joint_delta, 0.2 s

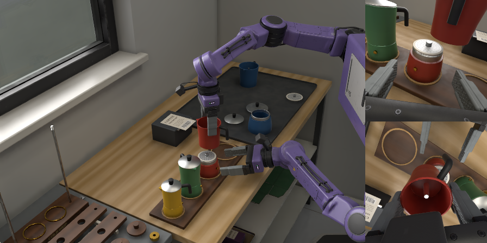R joints 102 12 79 66 -43 -105 -106, 579 -27 182, 0 0 -100, -21 98 0, 79. L joints 21 27 115 112 -59 70 55, 523 16 61, 96 -17 -24, -18 -98 0, 94. Torso joints 696. Camera 592 1180 940, 5 -85 -52, -100 -3 -5

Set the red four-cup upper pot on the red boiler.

R465438533424475482339490 L500500500501500500499500
